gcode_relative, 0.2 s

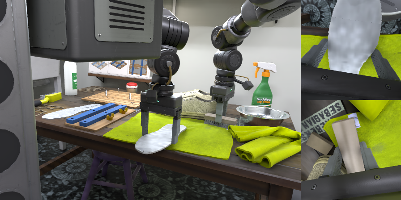R 597 -108 33, 0 0 -100, -100 -9 0, 36. L 310 -48 30, 0 0 -100, -13 99 0, 88. Base. Camera -210 -432 291, 75 61 -24, 64 -77 4

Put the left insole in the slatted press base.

T1 G91 G1 X-0.1 Y0.5 Z1.8 A0.0 B0.0 C0.0 S0.0
T2 G91 G1 X-0.6 Y1.5 Z10.3 A0.0 B0.0 C0.0 S78.2
